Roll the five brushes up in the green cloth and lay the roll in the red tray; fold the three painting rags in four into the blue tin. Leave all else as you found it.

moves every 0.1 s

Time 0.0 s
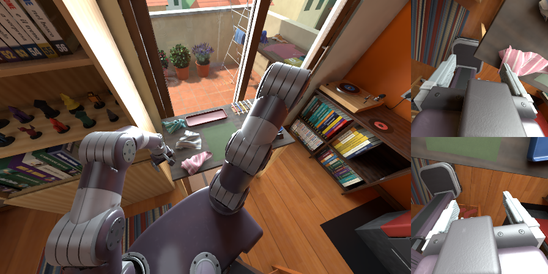C553 R571653362501600500579499561094e543546322 L446681339500600499579501561094e446570295 E463553

R500499499 L500499499
L500499499 E490503
E466509
E432518
E399527
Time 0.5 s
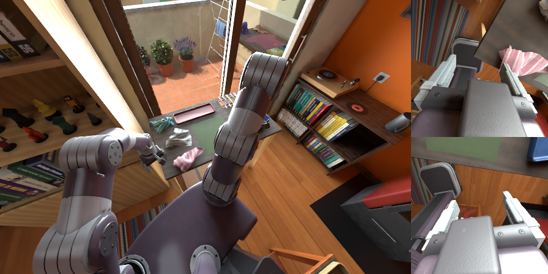C555 R549652372500600500568500573094e529545328 L430680329500600499568501573094e437569285 E453555

E376533
R500499498 E368535
E378532
E403526
E440516
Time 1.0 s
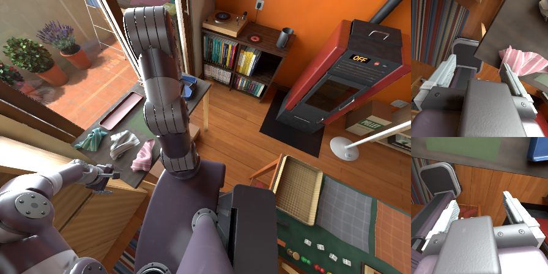C565 R462650377500600500513500599094e471543329 L389678273501600499513501599094e420567241 E418565

hold
hold
hold
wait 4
L501499498
B500499500
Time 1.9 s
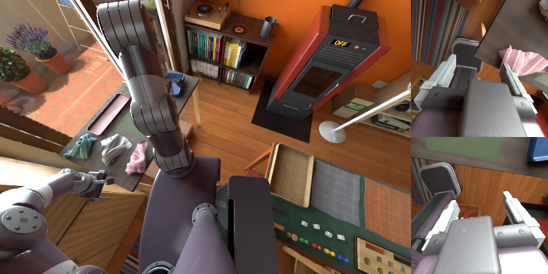C566 R453650375500600500507500600094e465543328 L387678265501600499506501600094e420567236 E414566

L500499497 B500498499
L500499496
L501499495 B500497498
L501499494 B500496498
L501500493500499500500 B501495498
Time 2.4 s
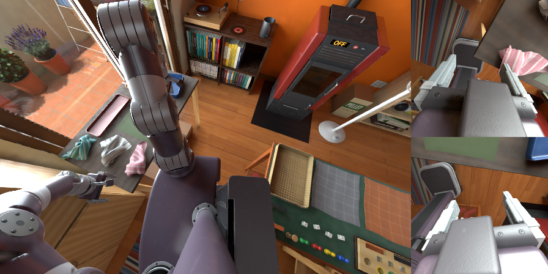C566 R453650375500600500507500600094e465543328 L387678264501600499506500600094e420566235 E414566

L500500493 B501495498
L500500491 B500495497
L500499491 B500494497
L501499490 B501493497
L500499490500499500500 B501493497
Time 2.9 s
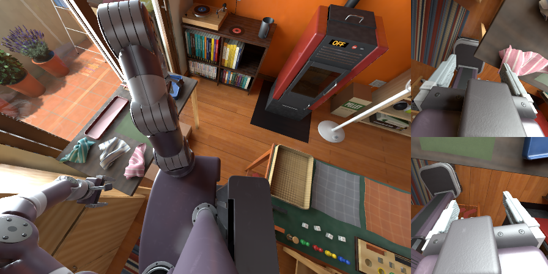C566 R453650375500600500507500600094e465543327 L387678259501600500505500600094e419565233 E414566

L500499489 B500493496
L500499488500499500500 B500492496
L501499486 B501490496
L501499486500499500500 B501490495
L500499486 B501490495
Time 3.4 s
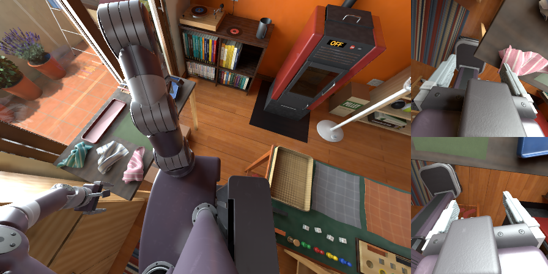C566 R453650375500600500507500600094e465543327 L387678253501600500504500600094e419563229 E414566

L500500485500499500500 B501489495
L500499484500499501500 B501488495
L500499484 B500488494
L501499483500499500500 B500488494
L501499482500498500500 B501488494
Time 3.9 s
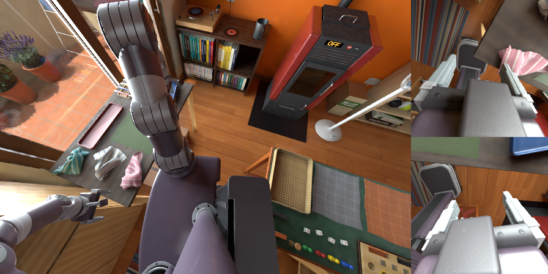C566 R453650375500600500507500600094e465543327 L387678245500600500502500600094e418562225 E414566

L500499481 B501487493
L500500481499499500500 B501486493
L500500481500499500500 B501486493
L501499481500498500500 B501486493
L501499479 B501485493
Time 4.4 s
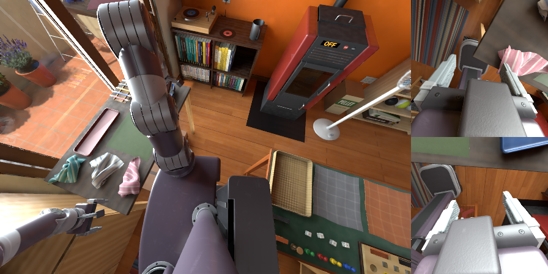C566 R453650375500600500507500600094e465543327 L387678235501600500499500600094e417560219 E414566

L501499478 B501484493
L501499479500499500500 B501484493
L501499479499498500500 B501484492
L502500478499498500500 B501484492
L501500477 B501484492
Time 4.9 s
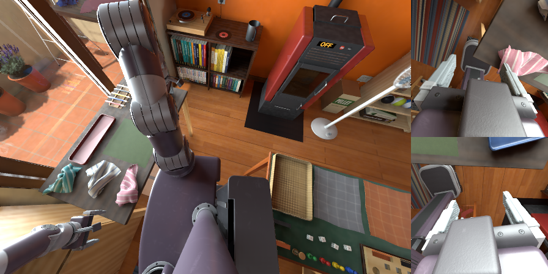C566 R453650375500600500507500600094e465543327 L387678225501600500497500600094e416558213 E414566

L501499476500498500500 B501483492
L502499476 B501483492
L502499477500498500500 B501483492
L502500477 B501483491
L502500475500499500500 B502482491
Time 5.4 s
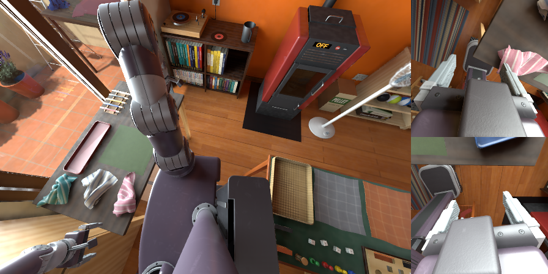C566 R453650375500600500507500600094e465543327 L387678213501600500494500600094e416557206 E414566

L502499475499498500500 B502482491
L502499476 B501482492
L503500476500498500500 B501482491
L503499475 B501482491
L503499475499498501500 B501481491
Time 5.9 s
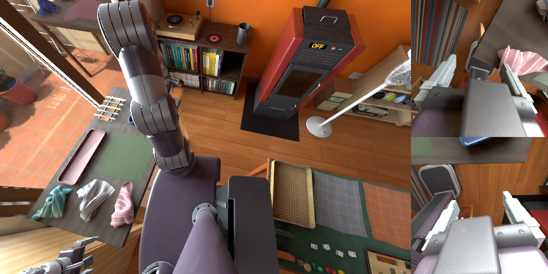C566 R453650375500600500507500600094e465543327 L388678200501600500491500600094e415556198 E414566

L503500475499498500500 B501481492
L504500475 B502482491
L503499475500499500500 B501482491
L503499474500498500500 B501482491
L503499475 B501482491
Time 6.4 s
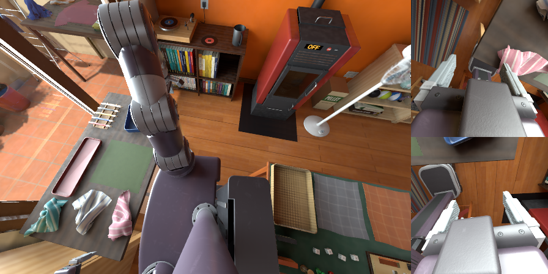C566 R453650375500600500507500600094e465543327 L390678188501600500488500599094e416556189 E414566

L504500476499498500500 B502482491
L504500476 B501482492
L504500476499498500500 B501482492
L504499476 B501482491
L504499476500498500500 B501482491
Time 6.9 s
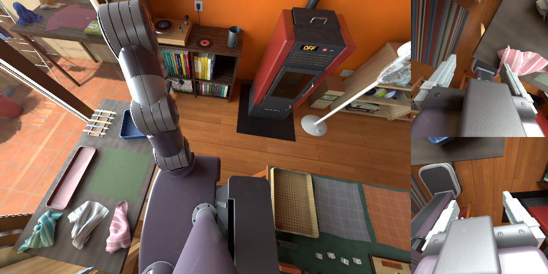C566 R453650375500600500507500600094e465543327 L392678176501600500485500599094e417556181 E414566

L504499477 B501483492
L505500477500498500500 B501483492
L505500477 B502483492
L504500478499498500500 B501483492
L504499479 B501484492
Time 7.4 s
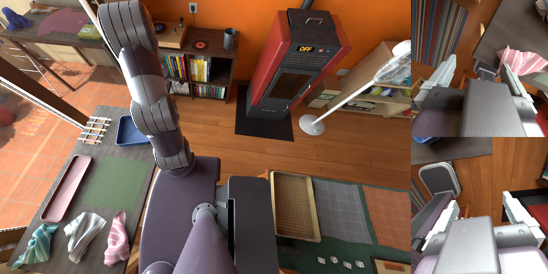C566 R453650375500600500507500600094e465543327 L394678164501600500482500598094e419556174 E414566

L505499479 B501484492
L505499479500499500500 B501484492
L504500479500498500500 B501485493
L504500480 B501485493
L505500480499499500500 B501485493
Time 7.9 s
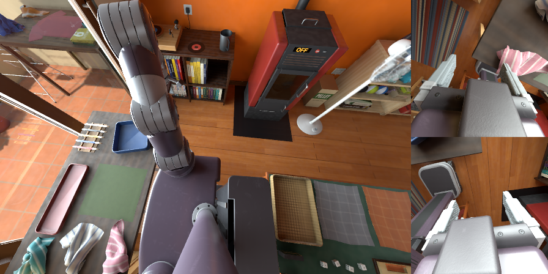C566 R453650375500600500507500600094e465543328 L396678154501600500480500598094e421557167 E414566

L505499481499498500500 B501486493
L505499483 B501487493
L504500483500499500500 B501487493
L504500483500499500500 B501487494
L504499484500499500500 B501487494
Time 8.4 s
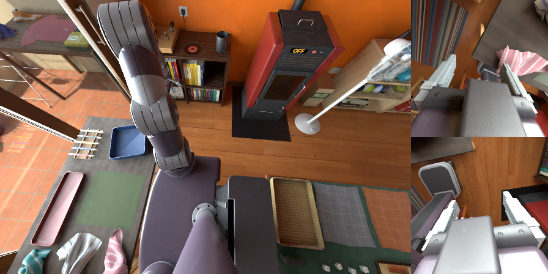C566 R453650375500600500507500600094e465543328 L398678145501600500477500597094e422558162 E414566

L504499484 B501488494
L504499485500499500500 B501489495
L504500486 B501489495
L504500486499499500500 B500490495
L504499487499499500500 B500490495
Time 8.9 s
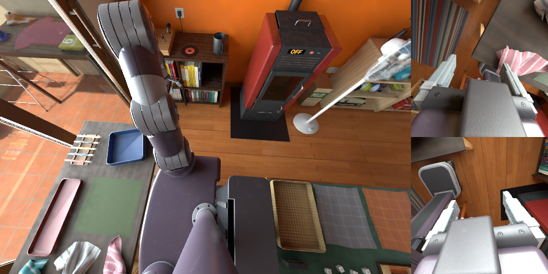C566 R453650375500600500507500600094e465543328 L400678138501600500476501597094e424559158 E414566

L504499488500499500500 B501491496
L504500489500499500500 B501491496
L503500490500499500500 B501492496
L503500490 B500493496
L503499491 B500494497
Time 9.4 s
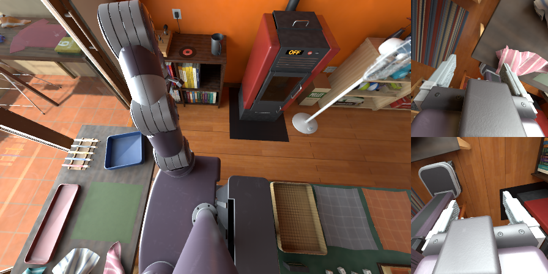C566 R453650375500600500507500600094e465543328 L401678132501600500474500597094e426560155 E414566

L503499492 B500494497
L502500493500499500500 B501494497
L502500494 B501495498
L501499495 B500496498
L501499495 B500496498
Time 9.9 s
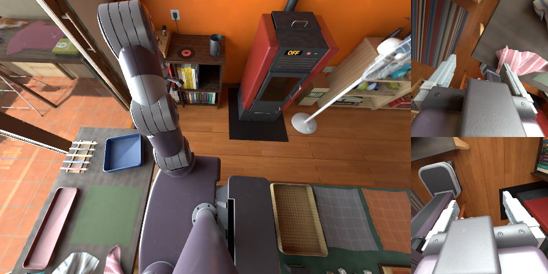C566 R453650375500600500507500600094e465543328 L402678129501600500474500596094e427560153 E414566

L502500495
B500498499
L501500498
L501499498 B500499500
L501499499
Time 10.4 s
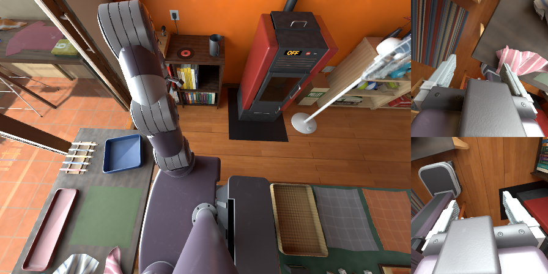C566 R453650375500600501507499600094e465543328 L402678128501600500474500596094e427560153 E414566

hold
hold
E503500
E518498
E543496
E575492
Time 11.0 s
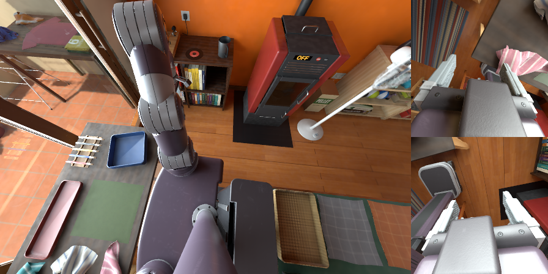C565 R466650379500600501516499599094e474543331 L392678138501600500483500599094e419561160 E420565

E606489
E633487
E652485
E662484
E662484
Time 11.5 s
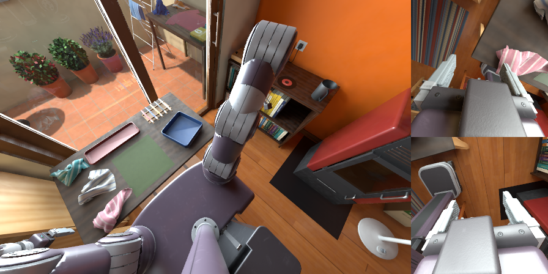C561 R568651366501600500578499563094e543544325 L353679235501600499553500585094e388561234 E461561

E653485
E636486
E610489
E578492
E545496
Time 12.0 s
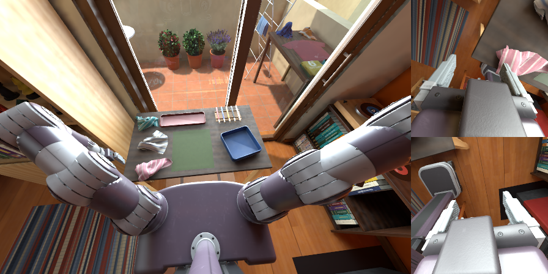C557 R631652301501600500600499505094e586545284 L380680322500600499593500538094e407562301 E497558

hold
hold
hold
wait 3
L500499499
L500499497 B502500501
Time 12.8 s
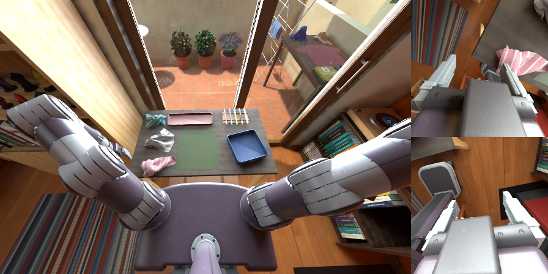C557 R634652295501600500600499500094e588545280 L384680328500600499594500533094e410562305 E500557

L501499495 B505500501
L501500493 B508500502
L501500492500501500500 B511501502
L502500490 B513501503
L502500489 B514501504
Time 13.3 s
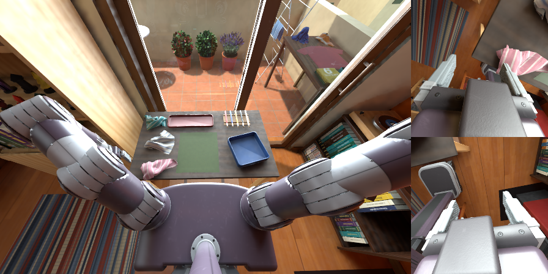C557 R634652295501600500600499500094e588545279 L385680323500600500595500532094e410561302 E500557

L502500488 B514500504
L503499487500501500500 B515501504
L503499488 B514501503
L502500489 B513501503
L501500491 B510500503
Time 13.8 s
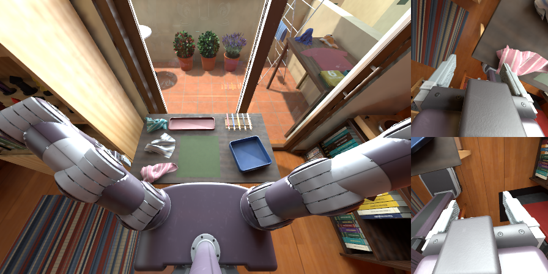C557 R634652295501600500600499500094e588545279 L386680317500600500595500532094e410560299 E500557

L501499493500501500500 B508500502
L501499494 B505500501
hold
hold
hold
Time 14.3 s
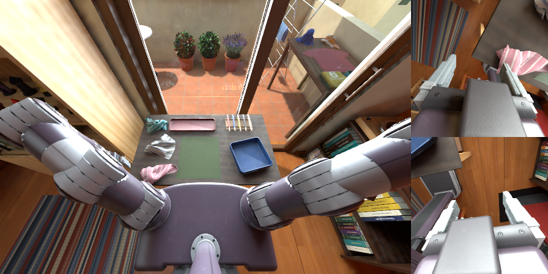C557 R634652295501600500600499500094e588545280 L386680316500600500595500531094e410559299 E500557

hold
hold
R498500502500500500460
R489502513501500500460
R479505525502500500460
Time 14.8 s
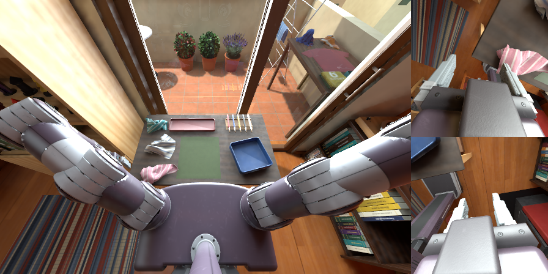C557 R631653299501600501600499500041e587545281 L386680316500600500595500531094e410559299 E500557

R474506532502500500481
R473506534502500500500
R473507534
R473507533502500501500
R473506533503500501500
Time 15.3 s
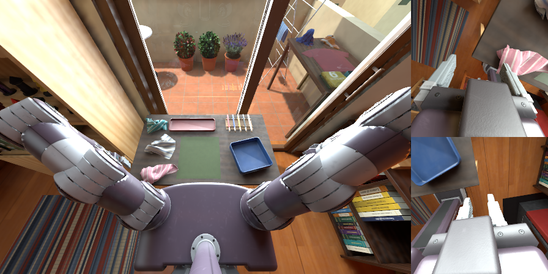C557 R617656316500600503600500500035e583545289 L386680316500600500595500531094e410559299 E500557

R473506533503500500500
R473507533503500500500
R473507533
R474506533503499501500
R474506533
